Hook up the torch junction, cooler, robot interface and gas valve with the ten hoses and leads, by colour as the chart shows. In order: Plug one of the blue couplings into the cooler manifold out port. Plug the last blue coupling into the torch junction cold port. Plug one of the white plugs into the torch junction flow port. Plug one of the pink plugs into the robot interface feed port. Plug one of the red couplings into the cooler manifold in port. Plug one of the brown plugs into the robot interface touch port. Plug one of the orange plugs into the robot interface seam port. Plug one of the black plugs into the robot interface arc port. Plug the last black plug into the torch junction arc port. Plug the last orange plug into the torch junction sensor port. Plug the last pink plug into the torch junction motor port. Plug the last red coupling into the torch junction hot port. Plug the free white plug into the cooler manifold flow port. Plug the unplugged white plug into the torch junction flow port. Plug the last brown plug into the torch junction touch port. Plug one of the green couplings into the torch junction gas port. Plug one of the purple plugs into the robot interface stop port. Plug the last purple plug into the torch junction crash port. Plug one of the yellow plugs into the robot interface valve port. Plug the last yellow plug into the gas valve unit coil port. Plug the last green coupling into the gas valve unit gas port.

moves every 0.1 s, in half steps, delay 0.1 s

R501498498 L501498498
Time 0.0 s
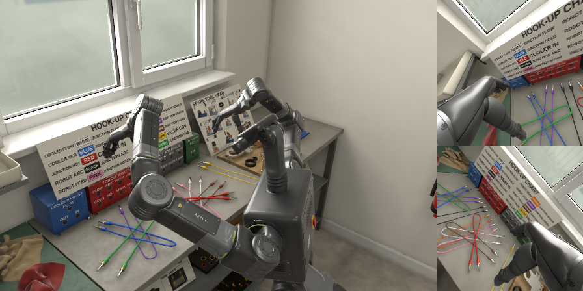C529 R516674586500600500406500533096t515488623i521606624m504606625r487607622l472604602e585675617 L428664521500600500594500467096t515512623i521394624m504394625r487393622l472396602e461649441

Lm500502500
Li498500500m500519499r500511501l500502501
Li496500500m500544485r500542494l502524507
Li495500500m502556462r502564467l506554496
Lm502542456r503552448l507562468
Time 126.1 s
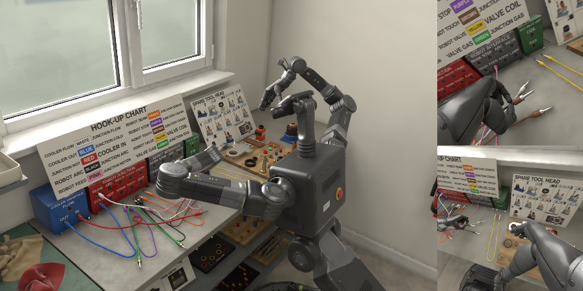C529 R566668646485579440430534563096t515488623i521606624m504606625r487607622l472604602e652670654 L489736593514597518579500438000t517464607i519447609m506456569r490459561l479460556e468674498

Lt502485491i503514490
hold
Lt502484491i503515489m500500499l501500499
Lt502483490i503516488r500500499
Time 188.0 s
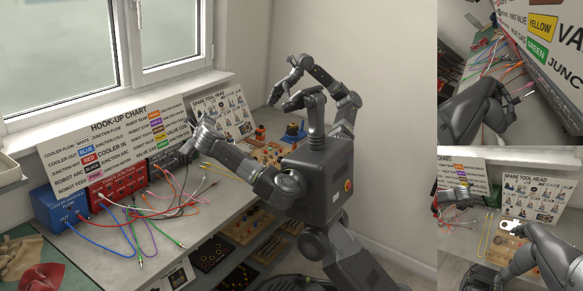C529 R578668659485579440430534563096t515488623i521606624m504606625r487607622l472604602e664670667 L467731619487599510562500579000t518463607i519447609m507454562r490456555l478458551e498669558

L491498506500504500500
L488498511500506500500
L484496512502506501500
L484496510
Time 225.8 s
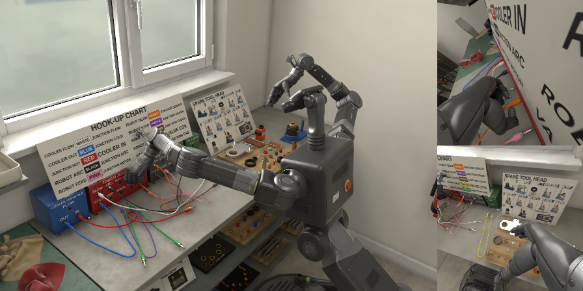C529 R577668659485579440430534562096t515488623i521606624m504606625r487607622l472604602e664670667 L418730581486598511564500577010t518471607i518435607m506456574r490460565l478460557e482674527

L532454478502500501500
L554458475503500503500l501500501
L571472479503500503500
L578494492503500503500e501478463
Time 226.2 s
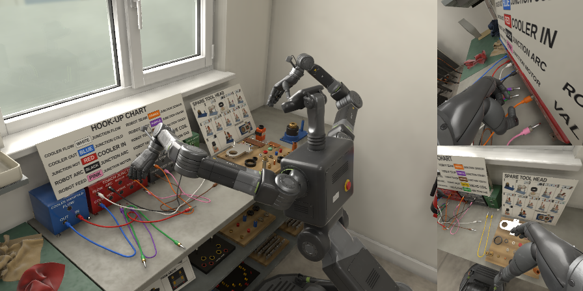C529 R578668659485579440430534562096t515488623i521606624m504606625r487607622l472604602e664670667 L425723578485598513565500576009t518470606i518435607m506457574r490459566l478460559e482669521

L575508503l500501501
L560516508502498501500
L539514507
L519508504
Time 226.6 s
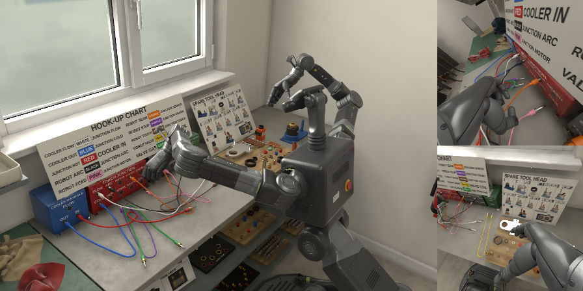C529 R578668659485579440430534562096t515488623i521606624m504606625r487607622l472604602e664670667 L438724578482597515564500577009t518470606i518435607m506457574r490459566l478461560e483666515

L509502502
hold
hold
hold
L498510500
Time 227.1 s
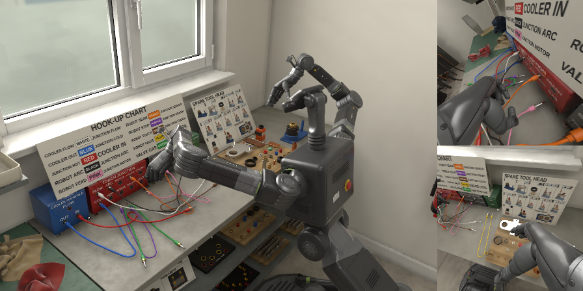C529 R578668659485579440430534563096t515488623i521606624m504606625r487607622l472604602e664670667 L440725579483597515564500577009t518470606i518435607m506457574r490459566l478461560e483666516

L497524503
L491544506500498500500
L488560509
L486570512500496500500
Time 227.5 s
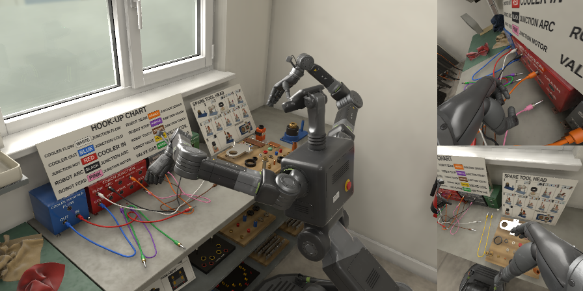C529 R578668659485579440430534563096t515488623i521606624m504606625r487607622l472604602e664670667 L439731580483597514563500577009t518470606i518435607m506457574r490459566l478461560e482668518

L486570512
L488562509
L491554506500498500500
L496542501i500501500
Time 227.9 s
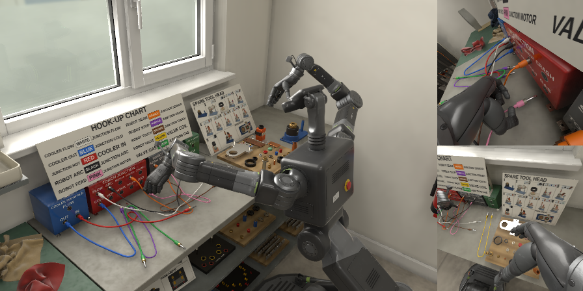C529 R578668660485579440430534563096t515488623i521606624m504606625r487607622l472604602e664670667 L436744583483598514562500578009t518470606i518435607m506457574r490459566l478461560e481676523

L500536500
L500524498
L501516498i500502500
hold
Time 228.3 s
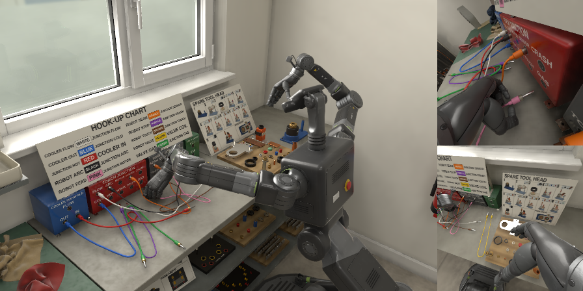C529 R578668659485579440430534563096t515488623i521606624m504606625r487607622l472604602e664670667 L436751583482598513561500579009t518470606i518436607m506457574r490459566l478461560e481680525

Li500502500
L499500496502500500500
hold
Li500500501
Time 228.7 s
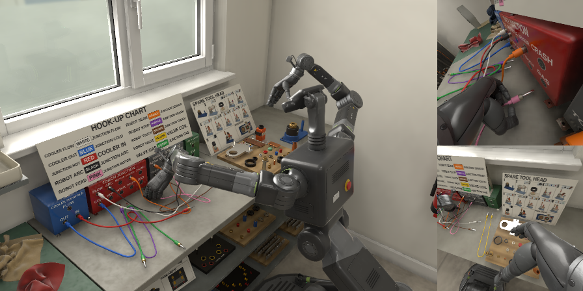C529 R578668659485579440430534563096t515488623i521606624m504606625r487607622l472604602e664670667 L436752583482597514561500579008t518470606i518437608m506457574r490459566l478461560e481680525

Lt500498500i500503500
L500496498t500495500i501505500
L500494500i501505500
Li501505500
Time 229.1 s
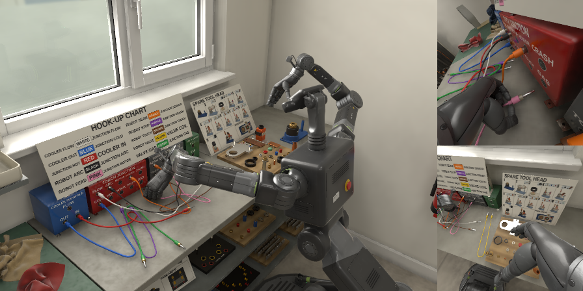C529 R578668659485579440430534563096t515488623i521606624m504606625r487607622l472604602e664670667 L436752583482597514561500579004t518467606i518440608m506457574r490459566l478461560e481680525

Lt500498500i500505500
L500496498i500505500
Lt500498500i500505499
Lt500498498i501505497
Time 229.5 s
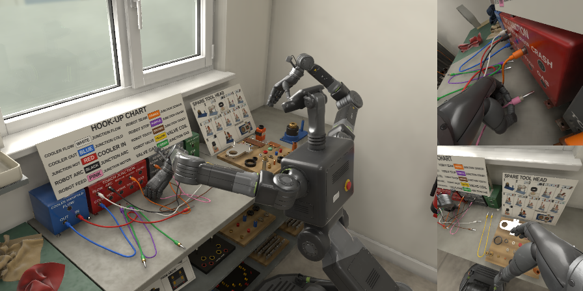C529 R578668659485579440430534563096t515488623i521606624m504606625r487607622l472604602e664670667 L436751583482597514561500579000t518465607i519445609m506456574r490459566l478461560e481680525

Lt502486492i503514491m500500498r500500498l501499498
L500490498t503477484i505521483m500500497r500500497
L501476498t504475482i506523481m500500497l501500497
L508454492m500500497r500500497l501500498
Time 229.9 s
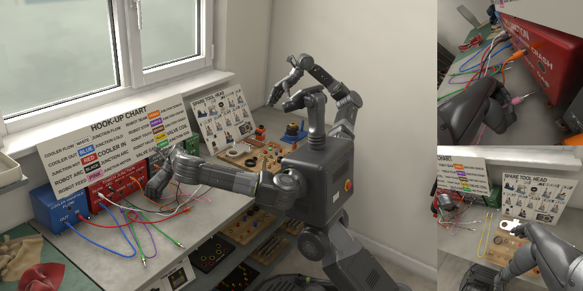C529 R578668659485579440430534563096t515488623i521606624m504606625r487607622l472604602e664670667 L435750583482597514561500579000t518463605i519447607m506456572r490459564l479460558e481680525

L517436484m500500497r500500497l500500498
L520434481t504475483i506523481m500500497l500500498e503462477
L519442483t504475482i506524480m500500497r500500497l500500498e504466481
L512466489e504476491
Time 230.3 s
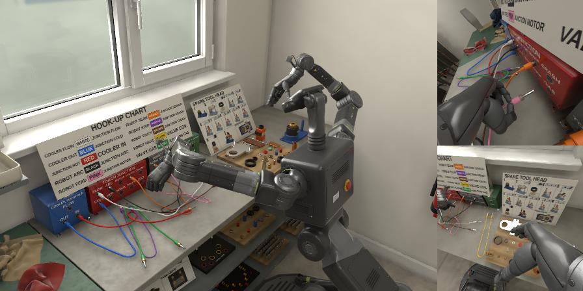C529 R578668659485579440430534563096t515488623i521606624m504606625r487607622l472604602e664670667 L438739581482597514561500579000t518462606i519447608m506456568r490460561l479460555e481674521

L505484495m500500497r500499497l500499498e501492498
hold
Lm500500497r500499498l500499498
hold
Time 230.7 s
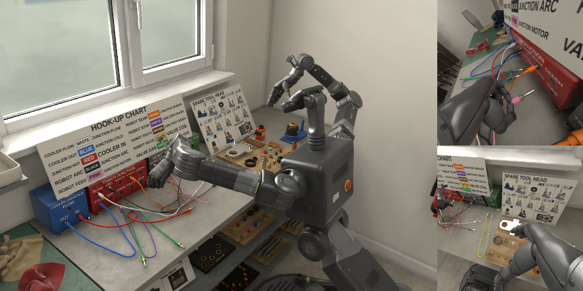C529 R578668659485579440430534563096t515488623i521606624m504606625r487607622l472604602e664670667 L439736580482597514561500579000t518462606i519447608m506456565r490459558l478459553e482671519

L501492496
L500480492500500502500m500499499r500499499l500499499
L494466483
L486454468502502501500
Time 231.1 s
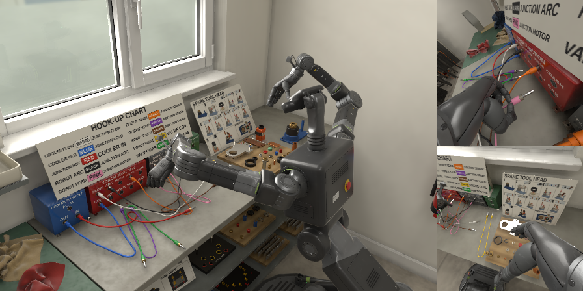C529 R578668659485579440430534563096t515488623i521606624m504606625r487607622l472604602e664670667 L439734579482597514562500579000t518462606i519447608m506456563r490458557l478459552e482670518

L475450455
L463456441500504498500
L450474438495504495500
L439498443494504493500
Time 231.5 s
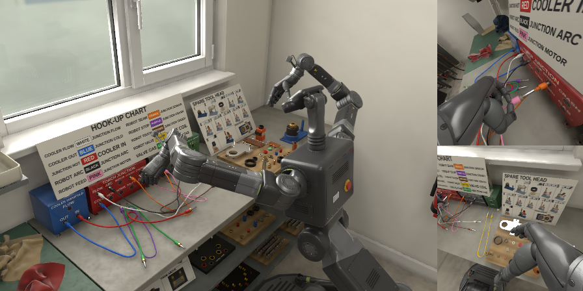C529 R578668659485579440430534563096t515488623i521606624m504606625r487607622l472604602e664670667 L434726571483597515563500578000t518462606i519447608m506455563r490458556l478458551e482667510

L438518457494504493500
L444528472
L456524486
L472518494498500500500
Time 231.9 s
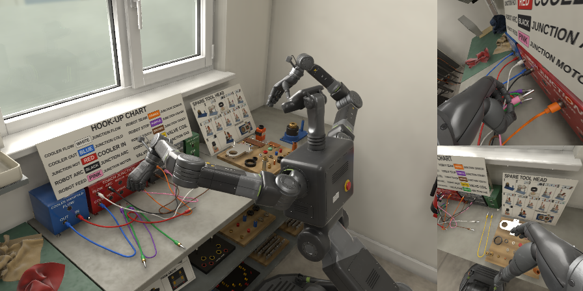C529 R577668659485579440430534563096t515488623i521606624m504606625r487607622l472604602e664670667 L422729563487598512564499576000t518462606i519447608m506455563r490458556l478458551e481670507

L485510499
L494504499
hold
hold
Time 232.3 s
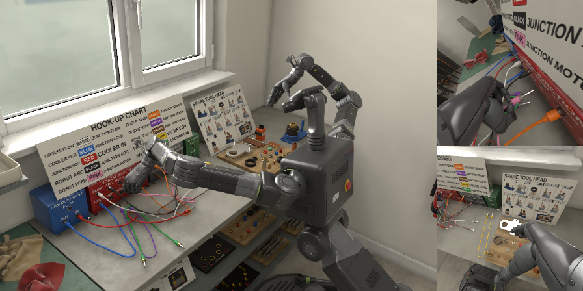C529 R578668659485579440430534563096t515488623i521606624m504606625r487607622l472604602e664670667 L419732563487599511564500576000t518462606i519447608m506455563r490458556l478458551e481672509

hold
L497498503
L491498506502502500500
L488498511
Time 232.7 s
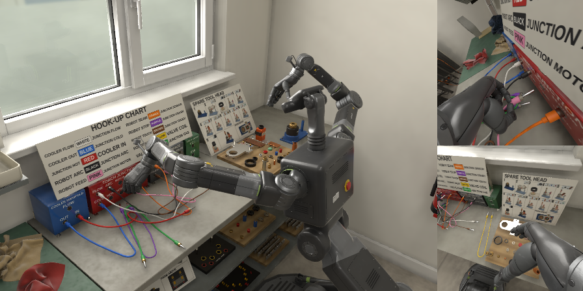C529 R578668659485579440430534563096t515488623i521606624m504606625r487607622l472604602e664670667 L418732563487599511564500576000t518462606i519447608m506455563r490458556l478458551e481672509

L487498513500502500500
L486498512
L488498509
L490498509
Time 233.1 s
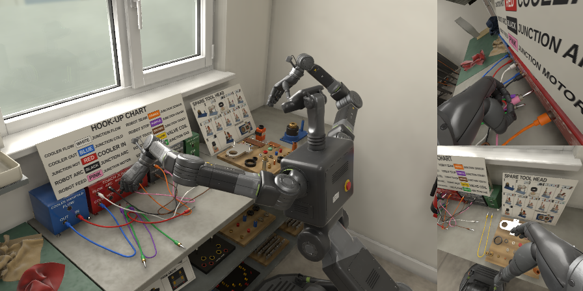C529 R578668659485579440430534563096t515488623i521606624m504606625r487607622l472604602e664670667 L416732566487599511565500576000t518462606i519447608m506455563r490458556l478458551e481673513

L490498509
L491498506
L493498504
hold
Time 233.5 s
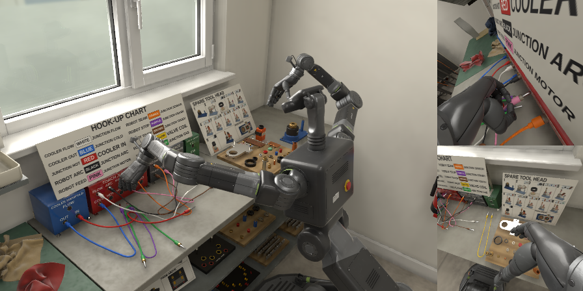C529 R578668659485579440430534563096t515488623i521606624m504606625r487607622l472604602e664670667 L414732568487599511565500576000t518462606i519447608m506455563r490458556l478458551e481673516

hold
hold
L496498501
L493496504500498502500
L489496507
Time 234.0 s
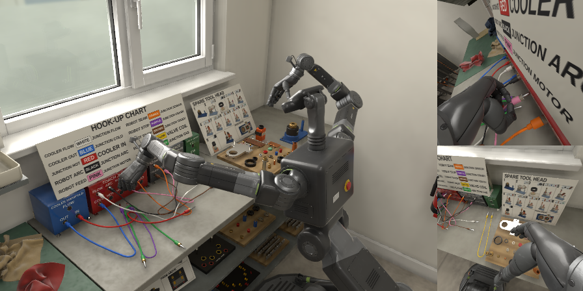C529 R578668659485579440430534563096t515488623i521606624m504606625r487607622l472604602e664670667 L413732568487599511565500576000t518462606i519447608m506455563r490458556l478458551e481674517

L488494509
L488496511
L489496513
L487496513502500501500
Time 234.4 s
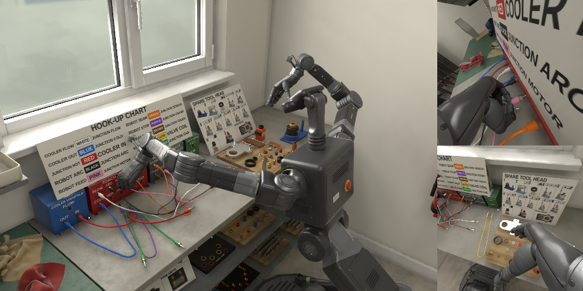C529 R578668659485579440430534563096t515488623i521606624m504606625r487607622l472604602e664670667 L411731569486598511565500576000t517462606i519447608m506455563r490458556l478458551e481674519

L487496513
L488496511
hold
hold
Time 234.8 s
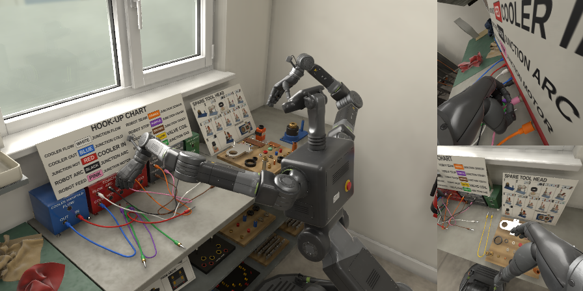C529 R578668659485579440430534563096t515488623i521606624m504606625r487607622l472604602e664670667 L410731571486598512565500576000t517462606i519447608m506455563r490458556l478458551e481675522

hold
hold
L493496506
L487498507
L487498507
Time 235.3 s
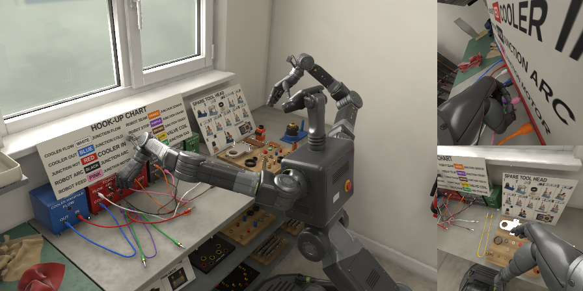C529 R578668659485579440430534563096t515488623i521606624m504606625r487607622l472604602e664670667 L409731571486598511564500576000t517462606i519447608m506455563r490458556l478458551e481675522

L487498507
L491498504
L494498501
L498498499
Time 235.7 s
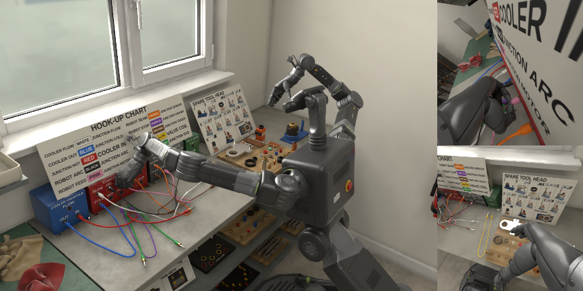C529 R578668659485579440430534563096t515488623i521606624m504606625r487607622l472604602e664670667 L409731571486598512565500576000t517462606i519447608m506455563r490458556l478458551e481676523

L503498495
hold
hold
hold
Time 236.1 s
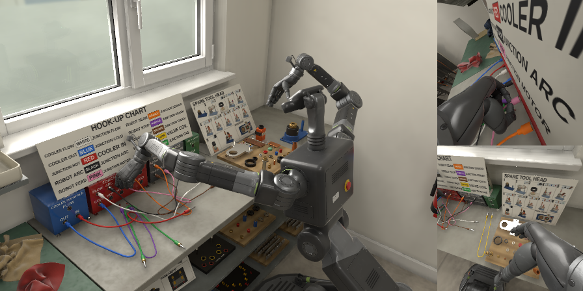C529 R577668660485579440430534563096t515488623i521606624m504606625r487607622l472604602e664670667 L409732571486598512565500576000t517462606i519447608m506455563r490458556l478458551e481675522

hold
hold
L501498496
L502498493
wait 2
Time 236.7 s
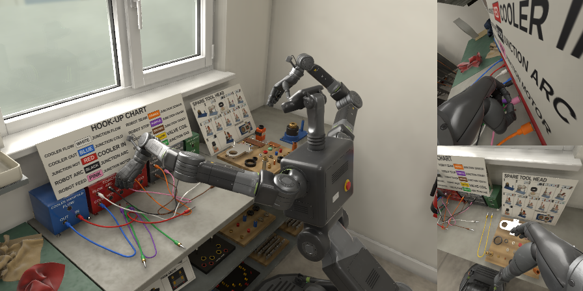C529 R578668660485579440430534563096t515488623i521606624m504606625r487607622l472604602e664670667 L410732571486598512565500576000t518462606i519447608m506455563r490458556l478458551e481675521

L501498494r499499499
Lt503481487i504517486m500500502r500500501l501501501
Lt501495497i501502496m500501504r500501504l501502505
Lt500506500i499491499m500501509r500501506l500501505
L499500496t500508501i499489500m500501506r500501505l500501504
L499498496t499509502i498489501
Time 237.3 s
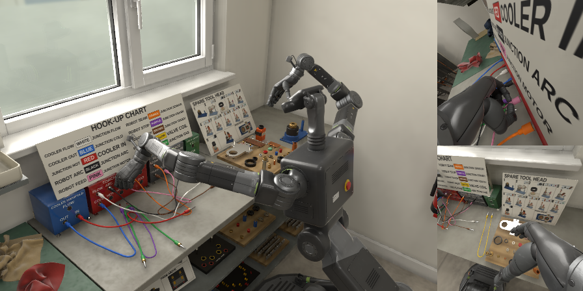C529 R578668659485579440430534563096t515488623i521606624m504606625r487607622l472604602e664670667 L410731571486598512565500576000t518465606i519443607m506457569r490459561l478460556e481675521

L501490498t499506501i499495501m500500502r500500502l500500502
L503478497500502500500t500502500i500499500m500500504r500500502l500500502
L514464488500510500500t500499499i500501500r500500502
L528454479500520500500r500500502
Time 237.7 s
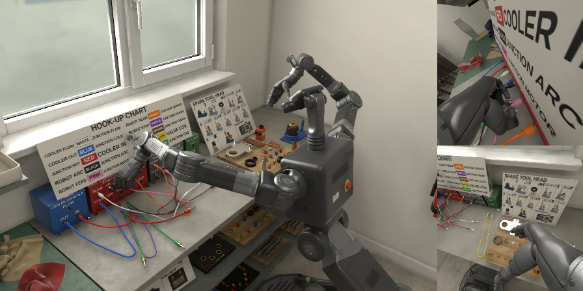C529 R577668659485579440430534562096t515488623i521606624m504606625r487607622l472604602e664670667 L410729570486598512565500576010t517472607i518435608m506457573r490459564l478460558e481674521

L549450472502532501500i500501500l501500501e503458411
L568456475502542501500t500499500r500501501
L587470487502550500500r500501501l501501501
L601486500500556500500
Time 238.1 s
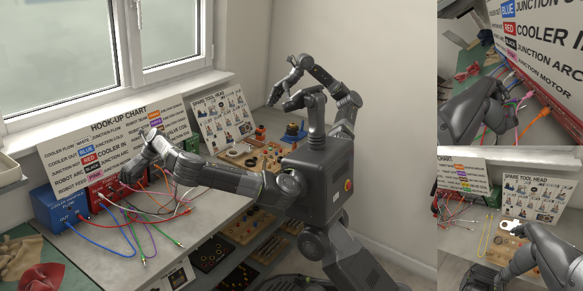C529 R578668659485579440430534562096t515488623i521606624m504606625r487607622l472604602e664670667 L420721566488598516581501559009t517470606i518436608m506457574r490459565l479460559e482667505

L609496515502560500500
L613500524502560500500
L616502528501560498500
L614502530501560498500
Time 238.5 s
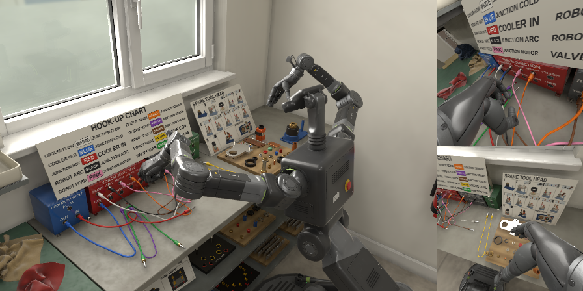C529 R577668659485579440430534563096t515488623i521606624m504606625r487607622l472604602e664670667 L441720569494598520597501523008t517470606i518436608m506457574r490460566l479461560e485667489

L614502530501560498500
L615502532502560500500e508502475
L614502530502560500500
L614504530501560498500
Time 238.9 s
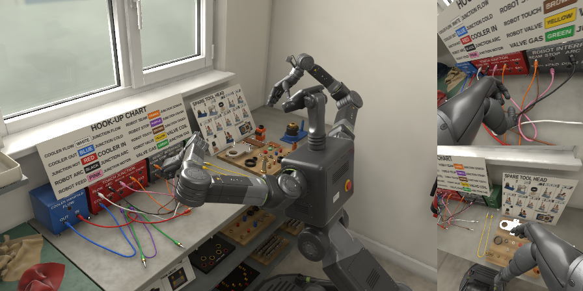C529 R578668659485579440430534563096t515488623i521606624m504606625r487607622l472604602e664670667 L464721576503598521599501483008t517470606i518436608m506457574r490460566l479461560e486669482

L612502531501558498500
L612504531501558498500
L601502527501554498500e500492508
L588502524501546498500
